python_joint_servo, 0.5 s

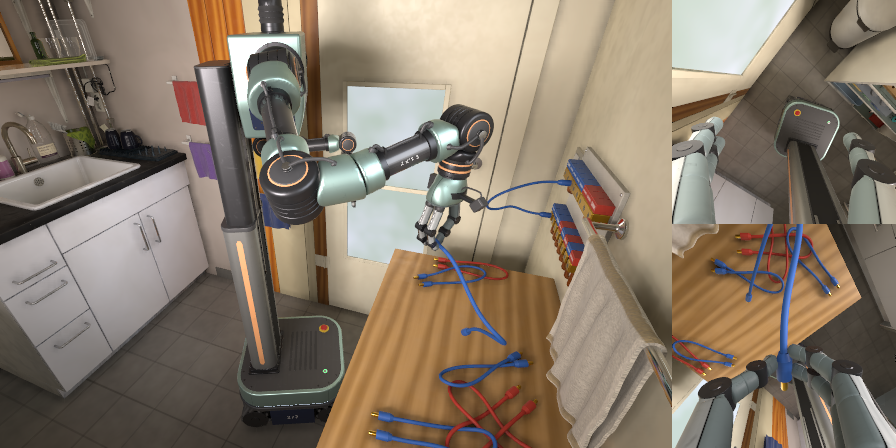R joints 8 63 109 69 -111 166, 400 -459 1130, -9 0 -100, -85 -53 8, 10, tips 0 -14 144, 12 12 146, -12 14 146. L joints -27 6 122 5 -95 107, 273 254 893, 0 0 -100, 25 -97 0, 126, tips 0 75 145, 12 -74 147, -12 -74 147. Torso joints 880. Base. Camera 169 -1044 1523, 3 86 -51, 100 -5 -2
right.servo_j([0.135, 1.105, 1.900, 1.197, -1.930, 2.900])
right.gripper.move(0.010)
right.move_thumb(0.000, -0.014, 0.144)
right.move_index(0.012, 0.012, 0.146)
right.move_middle(-0.012, 0.014, 0.146)
left.servo_j([-0.463, 0.097, 2.121, 0.086, -1.652, 1.873])
left.gripper.move(0.126)
left.move_thumb(0.000, 0.075, 0.145)
left.move_index(0.012, -0.074, 0.147)
left.move_middle(-0.012, -0.074, 0.147)
torso.move(0.880)
base.move(0.000, 0.000, 0.000)

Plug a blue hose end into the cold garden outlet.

right.servo_j([0.134, 1.107, 1.902, 1.197, -1.929, 2.902])
right.gripper.move(0.000)
right.move_thumb(0.000, 0.018, 0.124)
right.move_index(0.012, -0.015, 0.132)
right.move_middle(-0.012, -0.014, 0.132)
